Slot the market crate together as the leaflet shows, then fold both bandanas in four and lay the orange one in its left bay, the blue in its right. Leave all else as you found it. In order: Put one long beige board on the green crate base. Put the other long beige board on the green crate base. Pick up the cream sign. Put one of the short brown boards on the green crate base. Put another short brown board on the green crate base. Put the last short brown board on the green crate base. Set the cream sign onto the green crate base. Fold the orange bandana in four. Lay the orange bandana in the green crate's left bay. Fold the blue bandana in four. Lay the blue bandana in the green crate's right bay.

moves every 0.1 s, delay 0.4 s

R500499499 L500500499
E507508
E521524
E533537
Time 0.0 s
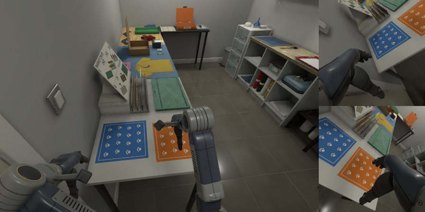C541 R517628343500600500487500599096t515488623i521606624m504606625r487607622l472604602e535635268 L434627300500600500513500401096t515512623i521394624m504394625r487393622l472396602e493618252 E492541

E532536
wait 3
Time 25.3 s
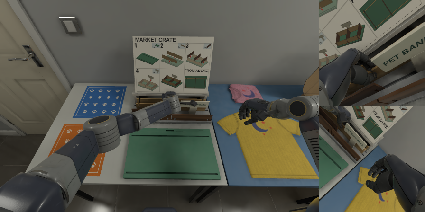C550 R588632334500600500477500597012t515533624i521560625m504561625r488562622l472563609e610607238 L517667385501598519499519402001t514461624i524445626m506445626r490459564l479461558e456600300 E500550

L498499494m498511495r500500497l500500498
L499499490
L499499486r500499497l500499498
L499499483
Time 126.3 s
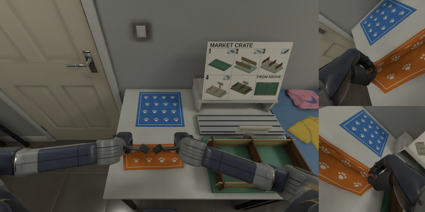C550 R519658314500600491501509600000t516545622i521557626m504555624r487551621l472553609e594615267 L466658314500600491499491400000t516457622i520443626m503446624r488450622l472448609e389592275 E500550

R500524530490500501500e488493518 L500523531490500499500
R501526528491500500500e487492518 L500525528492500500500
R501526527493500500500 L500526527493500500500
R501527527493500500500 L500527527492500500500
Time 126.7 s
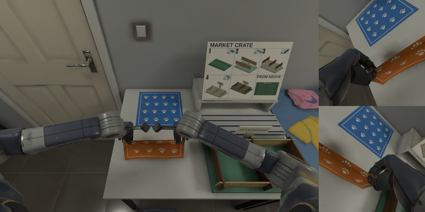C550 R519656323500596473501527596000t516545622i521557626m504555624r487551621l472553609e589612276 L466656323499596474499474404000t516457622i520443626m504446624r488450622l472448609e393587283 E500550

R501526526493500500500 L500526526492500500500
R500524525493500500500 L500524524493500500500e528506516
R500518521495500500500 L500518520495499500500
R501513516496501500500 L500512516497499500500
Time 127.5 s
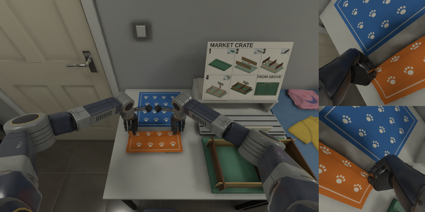C550 R519677345500586449500551586000t516545622i521557626m504555624r487551621l472553609e573607291 L466677346499586449499449414000t516457622i520443626m504446624r488450622l472448609e413593296 E500550

hold
hold
hold
hold
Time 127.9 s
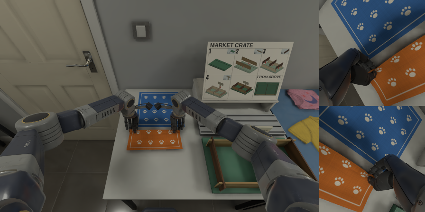C550 R519679349500584447501553584000t516545622i521557626m504555624r487551621l472553609e569606294 L466679349500585447499447415000t516457622i520443626m504446624r488450622l472448609e417594298 E500550

Rr500501500 Lm500503498
Rt501504498i500494497m500502500r500506501l499506501 Lt501494498i500506498m500498500r499494501l499495501
R501499499t500488501i500506499m500512501r500515501l499513501 Lt499510502i501493500m500488501r500489500l499487501
Rt499477503i500515500m500516501r500520501l500521500 Lt499521503i501485500m500482501r500477501l500479500
Rt499475503i500517500m500515501r500513499 Lt499524503i500482500m500484501r500483500
Rt499484502i500512501m500514502r500510499l501510499 Lt500515501i500488500m500488501r500488499
Ri500510501m500512502l501504499 Li500491501m500491501l501496499
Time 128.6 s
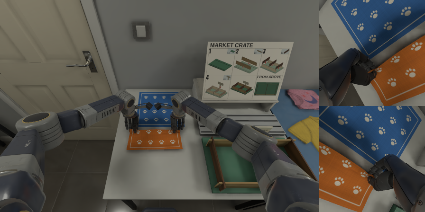C550 R519679349500585447501553585000t516545621i521558625m504556624r487554622l471556610e569606293 L466679349500585447499447415000t516457622i521443626m504444625r487447622l471445610e417594298 E500550

Rt500499500i500509501m499511501 Li500492501m500492501
Ri500509501 Li500492501m500492501
Ri500510501m499510502 Li500491501m500491501l500499500
Rm500510502 Li500490501
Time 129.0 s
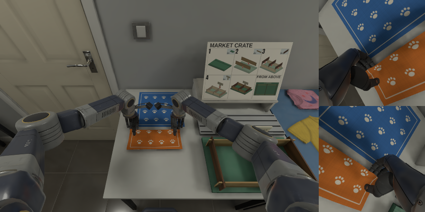C550 R519678349500585447501553585033t515521624i521568624m504569624r487572622l472575609e569606295 L467678350500585448499448415034t515479625i521431625m504431625r487427622l472426610e417594299 E500550

R501503500i501510502m500510503 L499502500m499491502
R501502500i501511502m500511503 L499501501i500490501
R501501501 L499501501i500490501
R500501502i500511501 L499500501
R500498504 L499497504i501491501m500493502
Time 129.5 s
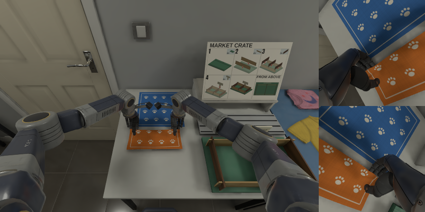C550 R519678350499585447501553585035t515520624i521570624m504571624r487574622l472576609e569606295 L467678350500585448499448415036t515480624i521429625m504428624r487426621l472424609e417594299 E500550

R500494508i500510501 L500493508
R501488512i500507500 L500487512m500498501
R500481513500499500500i500502500m500499500 L500481514t500506500i500496500m500498500r500494500l500494500
R496478508502494501500i500494499m500493499 L498477512503502500500t500512500i500495500m500494499r500488500l501490500
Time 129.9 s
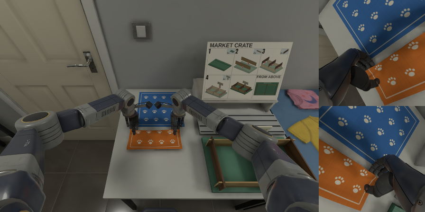C550 R519677350499585447501553585039t515520624i521574626m504575625r487574622l472576609e569606295 L466677350500585447499447415040t515480624i521425625m504424625r487426621l472424609e417593299 E500550

R491480501504487502500i500492500m500492499e503491505 L494477510508503499500m500495499e489488500
R486485495506479503500m500494499 L490482509512505498500i499498500
R482492491507472504500i500496500 L487487509515507498500l500498500
R480496488508469505500 L485491508517508498500l500498500
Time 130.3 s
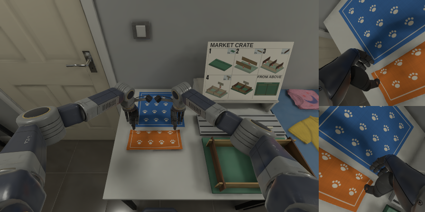C550 R519671354500585447499553585046t515520624i521582626m504581627r487574622l472576609e567602296 L466671355499585448499448415049t515483625i522417626m504419627r487423621l472421609e419591300 E500550

R480496487508469505500 L485491508517508498500
R480496487508469505500e505503496 L486492508517508498500l500499500
R481497487508469505500e504502497 L487492508517508497500
R482499486508469507500e504505495 L488493507515507497500
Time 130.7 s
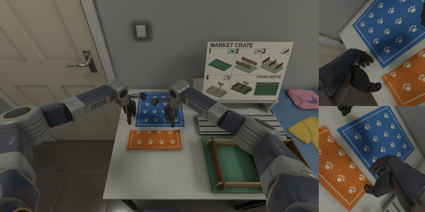C550 R514666354511589456472546585038t515520624i521574626m504574626r487574622l472576609e569601297 L462665360498592462491462408062t515492625i521414626m504415626r487415621l473414609e410587297 E500550

R482502485507470508500e504508493 L490495505512505498500
R484505483506470510500e504511490 L494497503508503499500
R486509481505470512500e504514487 L498498501
R487511481504472514500e502514487 L500499500501500500500
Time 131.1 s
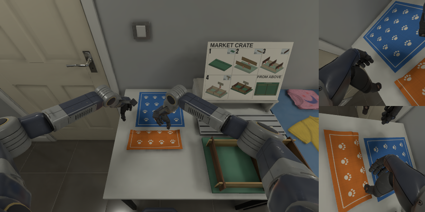C550 R504665349521595478429531563038t515520624i521573626m504573626r487574622l472576609e572603295 L455661366499600490477490403062t515492624i521414626m504415626r487414621l473412609e400588289 E500550

R489511482503474513500
R491508486503480510500
R494505491502487506500
R498502495501494503500
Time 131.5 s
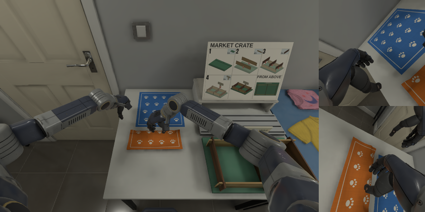C550 R497668342512599495404513527038t515520624i521573626m504573626r487574622l472576609e574608290 L453660368500600500473500404062t515492624i521414626m504415626r487414621l473412609e396590284 E500550

R500501497500498501500
hold
hold
hold
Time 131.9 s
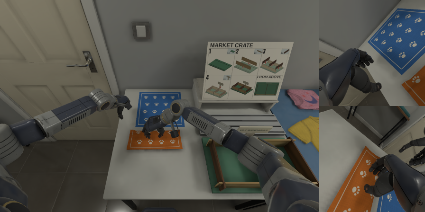C550 R493672338500600500400500501038t515520624i521573626m504573626r487574622l472576609e574612287 L453660368500600500474500404062t515492624i521414626m504415626r487414621l473412609e396590284 E500550

hold
R501499499
hold
hold
R501499499
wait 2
R501511503500499500500
R502522507
R502522505 L500499499
R501515502
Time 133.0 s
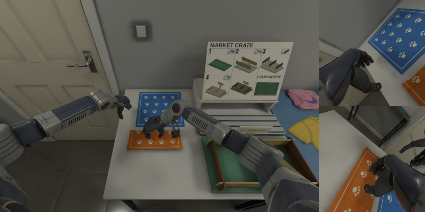C550 R493672337499600500400499501038t515520624i521573626m504573626r487574622l472576609e574612286 L453661368500600500474500404062t515492624i521414626m504415626r487414621l473412609e396590284 E500550

R501508500
R501503499
hold
Ri500501500m500501500
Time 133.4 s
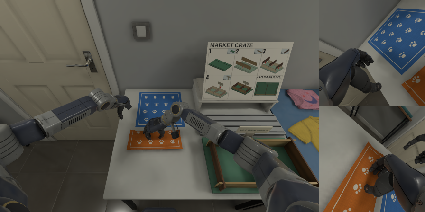C550 R493679340499600499400499500038t515520624i521573626m504573626r487574622l472576609e570613287 L453660368500600500474500404062t515492624i521414626m504415626r487414621l473412609e396590284 E500550

Rt500504500i500495500m500496500r500496500l500495500
Rt500505500i500494500m500495500r500495500l500494500
R501503499r500495500l500494500
Rt500505500i500494500m500495500r500495500l500495500
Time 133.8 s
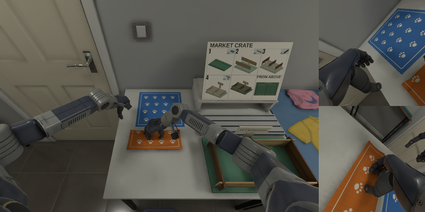C550 R493680341499600500400499500038t515520624i521573626m504573625r487574622l472576609e569614287 L453660368500600500474500404062t515492624i521414626m504415626r487414621l473412609e396590285 E500550

Rt500505500i500494500m500495500r500495500l500495500
Rt500505500i500494500m500495500r500495500l500495500
Rt500506500i500493500m500495500r500495500l500495500
Rt500506500i500493500m500495500r500495500l500496500
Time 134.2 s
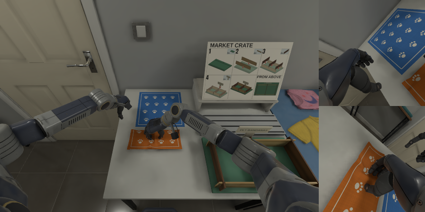C550 R493680341499600500400499500031t515522624i521568626m504568625r487569622l472570609e569614287 L453660368500600500474500404062t515492624i521414626m504415626r487414621l473412609e396590285 E500550

Rt500506500i500493500m500495500r500495500l500496500
Rt500506499i500493499m500495500r500495500l500496500
Rt500507499i500493499m500495500r500495500l500496500
Rt500506500i500493499m500495500r500495500l500496500
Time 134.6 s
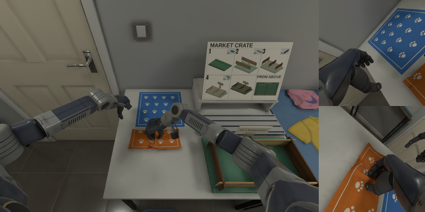C550 R493680341499600500400499500020t515526625i521561626m504562625r487563622l472563609e569613287 L453660368500600500474500404062t515492624i521414626m504415626r487414621l473412609e396590285 E500550

Rt500505500m500495500r500495500l500496500
Rt500505500i500495499m500495500r500495500l500496500
Rt500506500m500495500r500495500l500495500
Rt500502500m500495500r500495500l500495500
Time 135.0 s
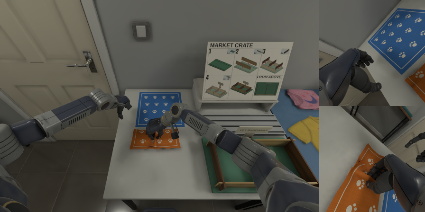C550 R493680341499600500400499500006t515533624i521553625m504555625r487556622l472559609e569613287 L453660368500600500474500404062t515492624i521414626m504415626r487414621l473412609e396590285 E500550

Rt501511497i499495498m500498499r500496500l501495500
Rt502520493i498490496m500495497
Rt503526490i498486494m501494496
Rl500499500
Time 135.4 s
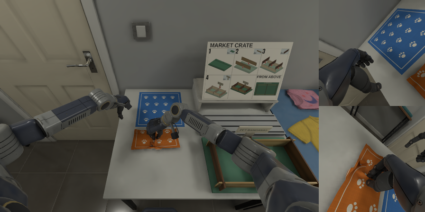C550 R493680341499600500400499500000t515535625i522550625m504550626r487550622l472553609e569613287 L453660368500600500474500404062t515492624i521414626m504415626r487414621l473412609e396590285 E500550

hold
hold
hold
hold
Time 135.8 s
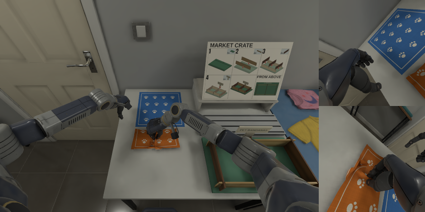C550 R493680341500600500400500500000t515536625i520550626m504550625r487547622l473549609e569613287 L453660368500600500474500404062t515492624i521414626m504415626r487414621l473412609e396590285 E500550

hold
hold
hold
hold
R501503498
R501502498
R501501498
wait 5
R501491498
R501482498
R501477499e507491506
R501478499
R501486499
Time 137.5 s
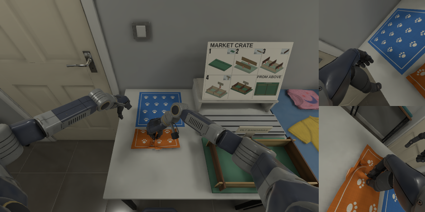C550 R493680340499600500400499500000t515536625i521550626m505550626r487547622l473549609e569613287 L453660368500600500474500404062t515492624i521414626m504415626r487414621l473412609e396590284 E500550

R500495499
hold
hold
hold
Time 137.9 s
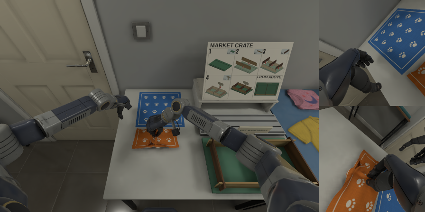C550 R494672340499600500400499500000t515536625i521550625m505550626r487547622l473549609e573611288 L453660368500600500474500404062t515492624i521414626m504415626r487414621l473412609e396590284 E500550

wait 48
R501498499
R501493498
R502486498
R503475497
R505466496
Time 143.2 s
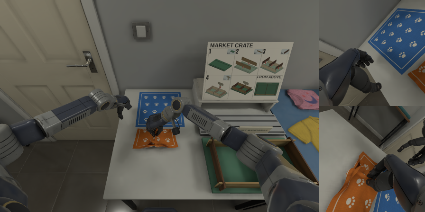C550 R493671340499600500400499500000t515536625i521550625m505550626r487547622l473549609e573611288 L453661368500600500474500404062t515492624i521414626m504415626r487414621l473412609e396590284 E500550

R510463494
R517466490e519491499
R528475483e526496489
R539484477e531503478
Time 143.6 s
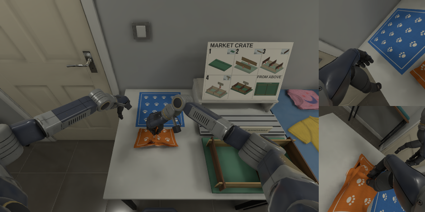C550 R494665340499600500400499500000t515536625i521550625m505550626r487547622l473549609e575610288 L453661368500600500474500404062t515492624i521414626m504415626r487414621l473412609e396590284 E500550

R545490473e532507469
R547492472
R548492472
R548492472499500499500
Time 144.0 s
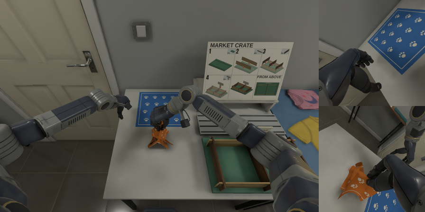C550 R501651335499600500400499500000t515536625i521550626m505550626r487547622l473549609e584607286 L453661368500600500474500404062t515492624i521414626m504415626r487414621l473412609e396590284 E500550

R548493471e523501460
R548493472e521499459
R548493472e517498459
R548495474499500498500e514497461
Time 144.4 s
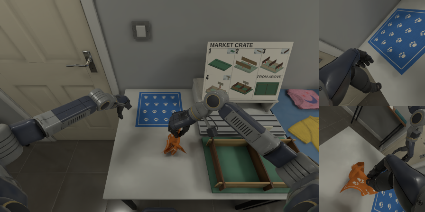C550 R518647325499600500400499500000t515536625i521550626m505550626r487547622l473549609e597610270 L453660368500600500474500404062t515492624i521414626m504415626r487414621l473412609e395590284 E500550

R546499480499500496500e512494469
R544504487499500493500e510492478
R543509493499500491500e510490486
R542513497500500489500
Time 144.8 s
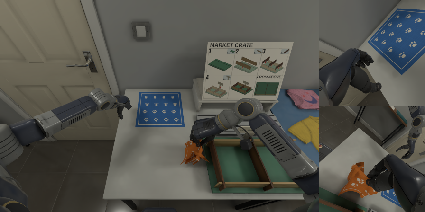C550 R542643312500600500400500500000t515536625i521550626m505550626r487547622l473549609e605611251 L453660368500600500474500404062t515492624i521414626m504415626r487414621l473412609e395590285 E500550

R540516499500500488500
R536517499500500488500
R532518499500499489500
R529520499500500489500
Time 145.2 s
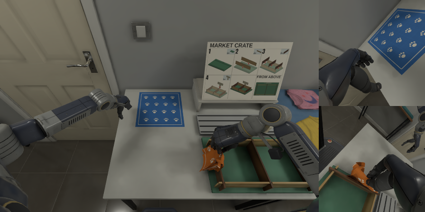C550 R562645306508600500400508501000t515536625i521550626m505550626r487547622l473549609e610608240 L453661368500600500474500404062t515492624i521414626m504415626r487414621l473412609e396590285 E500550

R525522500500500489500
R522522499500500490500e503496500
R519522499500500491500
R516522499500500491500
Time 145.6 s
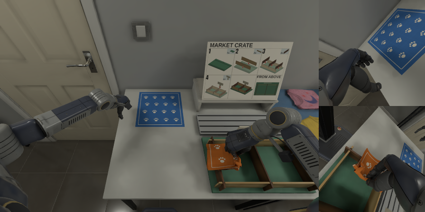C550 R578652305525597500403525500000t515536625i521550626m505550625r487547622l473549609e612605237 L453660368500600500474500404062t515492624i521414626m504415626r487414621l473412609e395590285 E500550

R513521499501500493500
R511520499501500495500
R509518499500500497500
R507516499500500498500
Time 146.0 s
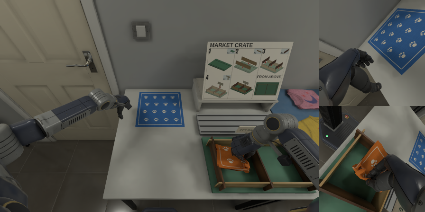C550 R589662305540592499408540501000t515536625i521550626m505550625r487547622l473549609e613604236 L453660368500600500474500404062t515492624i521414626m504415626r487414621l473412609e395590285 E500550

R505512499500500498500
R504508499
hold
hold
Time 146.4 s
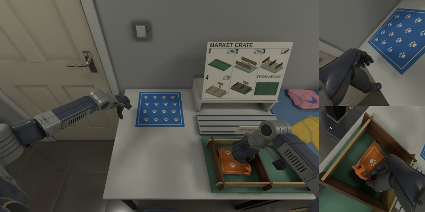C550 R595671305547588499412547501000t515536625i521550626m505550625r487547622l473549609e612605236 L453660368500600500474500404062t515492624i521414626m504415626r487414621l473412609e395590285 E500550

hold
hold
hold
R499499500
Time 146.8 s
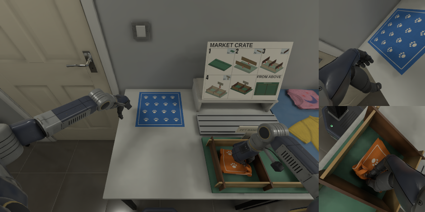C550 R597675305548587499412548501000t515536625i521550626m505550625r487547622l473549609e611606236 L453660368500600500474500404062t515492624i521414626m504415626r487414621l473412609e395590285 E500550

hold
R499500499
hold
hold
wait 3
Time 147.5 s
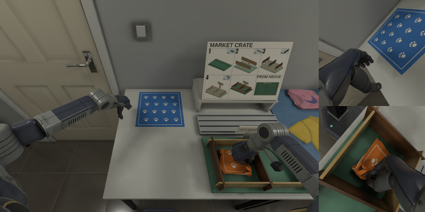C550 R597675306548588499412548501000t515536625i521550626m505550625r487547622l473549609e611606236 L453660368500600500474500404062t515492624i521414626m504415626r487414621l473412609e395590285 E500550

hold
Rt502523491i499488495m500495497r500501500l500501500
R500498499t501512496i500498499m499503499r500508501l499506501
R500497499t500497499i501511501m499513500r500513501l499513501
R499496499t500491500i501516501m500513500r500515500l499515500
R499496499t500487500i500519500m500514500r501509499l500511500
R500495499t500492500i500509499m500507500r500508499l501507499
R499490499i500505499m500503500l501505500
R497483499
R494474499i500499500l500502500
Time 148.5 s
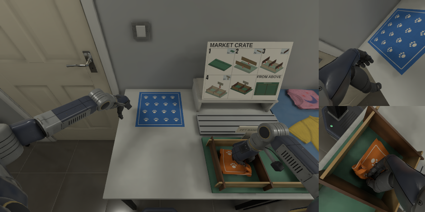C550 R596674306548588499412548501009t515535624i521558626m504560625r487559622l472560610e611606236 L453660368500600500474500404062t515492624i521414626m504415626r487414621l473412609e395590285 E500550

R492468500t500496500i500503500m500505500r500505500l500506500
R489469502501503501500t500487500i500512500m500513500r500512500l500513500
R484473504501506502500t500482500i500517500m500518500r500517500l500516500e504494509
R479479508501510504500i500514500r500514500
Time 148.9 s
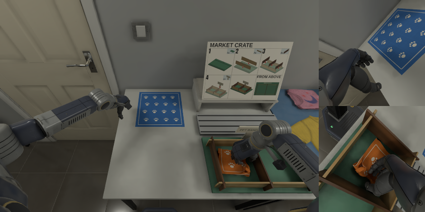C550 R596671306548588499412548501025t515527624i521568625m504567625r487566621l472568609e612605236 L453660368500600500474500404062t515492624i521414626m504415626r487414621l473412609e395590285 E500550

R474485512502514506500t500492500l501505500
R471489514503517507500l500503500
R471489513503517507500
R471489513503517507500
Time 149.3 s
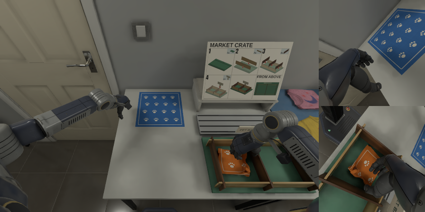C550 R591657307547588498412547505047t515516624i521578625m504578625r487578622l472581610e614602238 L453660368500600500474500404062t515492624i521414626m504415626r487414621l473412609e395590285 E500550

R471489513503517507500
R471490513503517507500
R471490514503517507500e492506512
R471491516503517506500
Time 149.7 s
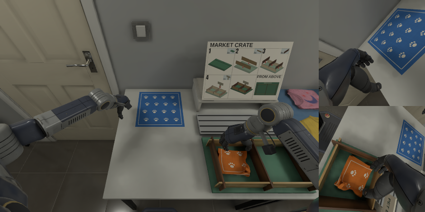C550 R579651312537593491411538527062t515508624i521585625m504585625r487585622l472587610e611605243 L453660368500600500474500404062t515492624i521414626m504415626r487414621l473412609e395590285 E500550

R473495519503517506500
R475502527504517505500 L500500499
R477508536504517503500 L501500501
R478513542504518503500 L507503507500497500500
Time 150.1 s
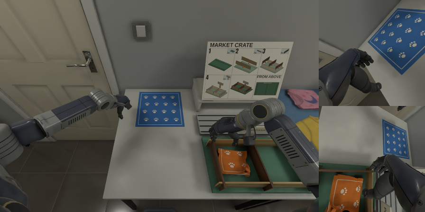C550 R567648318525596487417528548062t515508624i521585625m504585625r487585622l472588610e608609247 L453660368500600500474500404062t515492624i521414626m504415626r487414621l473412609e395590285 E500550

R479516545505518502500 L514506515500494500500e519502517
R480517545505518502500 L523509525501491500500e532503526
R481517546506518502500 L529511534501488500500e545505531
R481517546506518501500 L533514536501487500500e555506531
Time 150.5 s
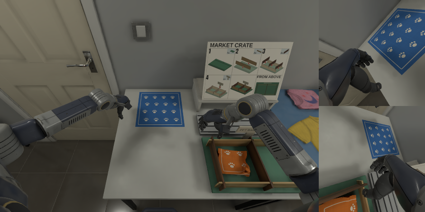C550 R554648331514598487433519572062t515508624i521585625m504585625r487585622l472587610e602613256 L453660368500600500474500404062t515492624i521414626m504415626r487414621l473412609e396590285 E500550

R480516545505518501500 L531516535501489500500
R480516545505518502500 L524517527501492500500
R480516546506518502500e471492532 L517516519
R480516545506518501500e468488534 L510510510501498500500
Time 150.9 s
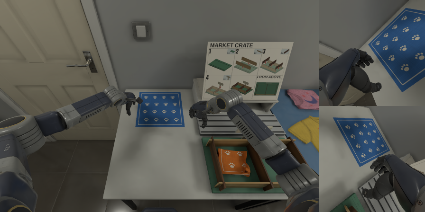C550 R545655351507599490454512588062t515508624i521585625m504585625r487585622l472587610e594614268 L462665379500600500487500401062t515492624i521414626m504415626r487414621l473412609e409592295 E500550

R480516544506517501500 L504505504
R483517539505513501500
R486518532503509500500
R491515521
